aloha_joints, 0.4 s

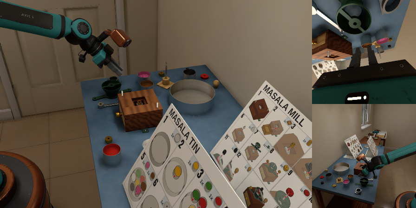R joints -9 -6 121 -37 34 56, 688 20 114, 60 -25 -76, 38 92 0, 20. Camera 364 -1056 747, 34 74 -58, 91 -41 1
[-0.152, -0.108, 2.115, -0.641, 0.597, 0.986, 0.19]

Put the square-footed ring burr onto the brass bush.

[-0.330, -0.076, 2.141, -0.820, 0.623, 1.263, 0.19]
